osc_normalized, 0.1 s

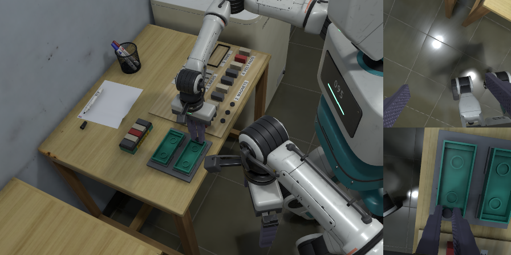R 477 -179 61, 0 0 -100, 82 -58 0, 17. L 385 214 299, 0 0 -100, 0 -100 0, 128. Base. Camera 493 542 1036, 0 -62 -79, -99 13 -10

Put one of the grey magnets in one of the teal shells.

[0.033, 0.028, -0.020, 0.000, 0.000, 0.000, 0.78, 0.000, 0.000, 0.000, 0.000, 0.000, 0.000, -1.00, 0.000, 0.000, 0.000]
